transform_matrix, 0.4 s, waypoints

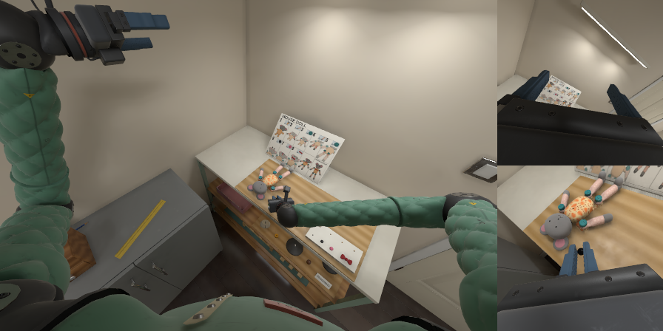R 616 -97 896, 77 13 -62, 16 -99 0, 13. L 580 248 1558, 76 -64 -7, -57 -73 37, 110. Base. Camera 142 8 1618, 69 5 -72, 7 -100 0
right matrix: 0.613 0.164 0.773 0.616 0.104 -0.986 0.127 -0.097 0.783 0.003 -0.622 0.896; gripper: 0.013
left matrix: 0.291 -0.575 0.765 0.580 0.245 -0.728 -0.640 0.248 0.925 0.374 -0.071 1.558; gripper: 0.110
base: 0.000 0.000 0.000

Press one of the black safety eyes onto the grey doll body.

right matrix: 0.611 0.165 0.774 0.662 0.104 -0.986 0.128 -0.042 0.784 0.003 -0.620 0.891; gripper: 0.000
left matrix: 0.290 -0.576 0.764 0.580 0.244 -0.728 -0.641 0.248 0.925 0.372 -0.071 1.557
